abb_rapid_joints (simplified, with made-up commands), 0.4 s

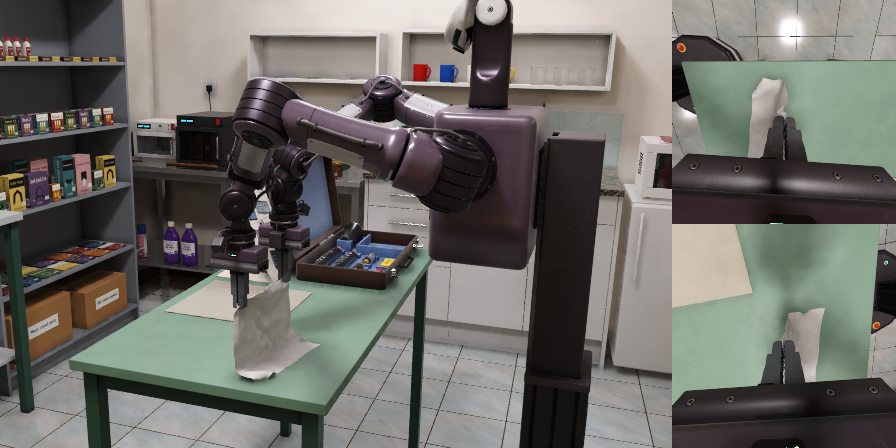R joints 109 19 -125 91 -62 18 72, 513 -100 159, 0 0 -100, -100 3 0, 2. L joints 110 18 -126 89 -61 19 68, 520 98 160, 0 0 -100, 100 -4 0, 2. Torso joints 799. Base. Camera -143 1285 650, 35 -91 -23, -93 -36 2
T_ROB_R: MoveAbsJ [109.3,19.4,-124.6,90.9,-61.6,17.8,72.4], v10, fine, tool0;
T_ROB_R: g_MoveTo 2.2;
T_ROB_L: MoveAbsJ [109.8,17.7,-125.8,89.0,-60.9,19.2,67.9], v10, fine, tool0;
T_ROB_L: g_MoveTo 2.3;
Set_torso [799.2];
Set_base [0.0,0.0,0.0];

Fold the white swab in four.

T_ROB_R: MoveAbsJ [99.9,12.1,-126.6,70.7,-59.5,19.8,62.9], v300, fine, tool0;
T_ROB_R: g_MoveTo 0.0;
T_ROB_L: MoveAbsJ [99.5,9.9,-126.9,67.6,-59.9,21.2,58.1], v300, fine, tool0;
T_ROB_L: g_MoveTo 0.0;
Set_base [0.0,0.2,0.0];
